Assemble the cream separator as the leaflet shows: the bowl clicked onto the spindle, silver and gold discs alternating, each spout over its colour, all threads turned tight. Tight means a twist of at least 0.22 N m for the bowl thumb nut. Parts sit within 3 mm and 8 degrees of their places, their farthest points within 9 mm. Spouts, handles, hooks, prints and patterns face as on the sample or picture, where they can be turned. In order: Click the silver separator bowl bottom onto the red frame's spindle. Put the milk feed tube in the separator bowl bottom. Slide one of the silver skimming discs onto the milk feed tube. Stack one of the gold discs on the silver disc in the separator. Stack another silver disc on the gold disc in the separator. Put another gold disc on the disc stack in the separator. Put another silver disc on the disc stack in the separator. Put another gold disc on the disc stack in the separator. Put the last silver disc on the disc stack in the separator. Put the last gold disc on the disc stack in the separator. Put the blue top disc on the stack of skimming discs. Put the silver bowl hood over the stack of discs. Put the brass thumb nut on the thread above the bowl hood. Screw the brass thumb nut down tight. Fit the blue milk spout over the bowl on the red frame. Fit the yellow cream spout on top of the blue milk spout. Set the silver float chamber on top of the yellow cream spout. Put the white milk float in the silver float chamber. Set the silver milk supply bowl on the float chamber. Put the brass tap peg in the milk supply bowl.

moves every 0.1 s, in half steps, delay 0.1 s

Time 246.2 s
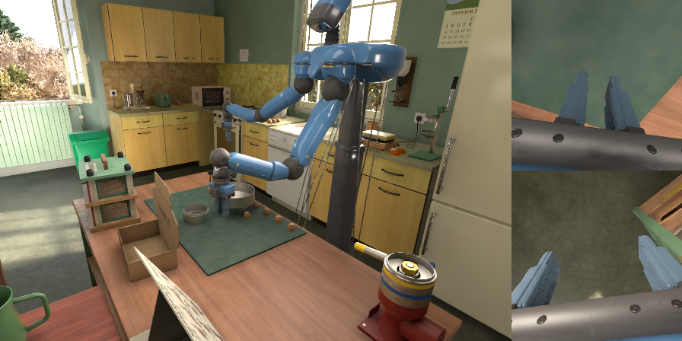C520 R451624775500600500514500401094e510569721 L467638518503600498578497437024e538597547

L428524574500510500500
L431524570500508500500
L440520557500508502500
L457514541500506502500
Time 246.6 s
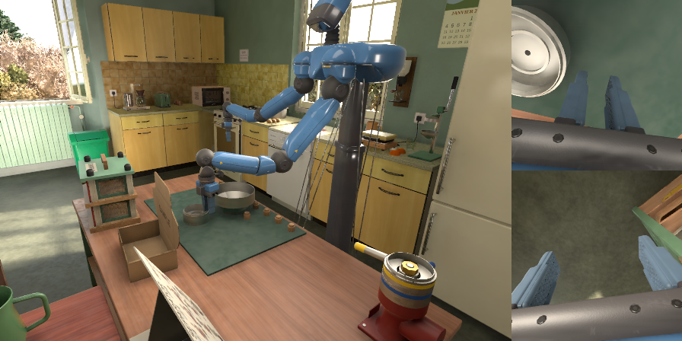C520 R451624775500600500514500401094e510569721 L449644537504600497572496431024e524589553

L477506523
hold
hold
hold
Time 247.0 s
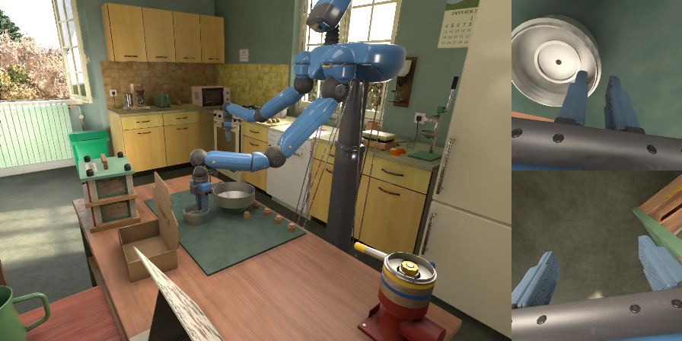C520 R451624775500600500514500401094e510569721 L444645541503600497571496430024e522587554

hold
hold
L500518498
L501536496
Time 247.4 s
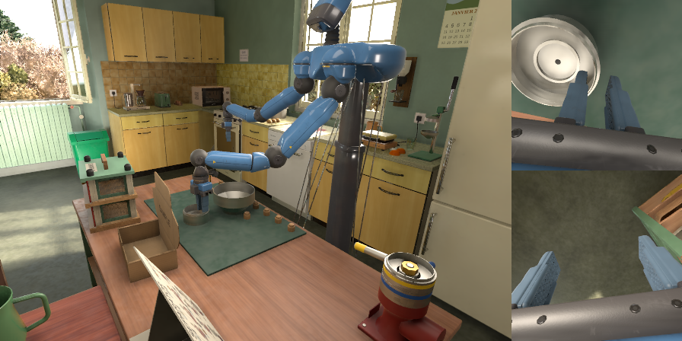C520 R451624775500600500514500401094e510569721 L444646541503600497571496430024e522587554

L500540498
L500532500
L500518500
hold
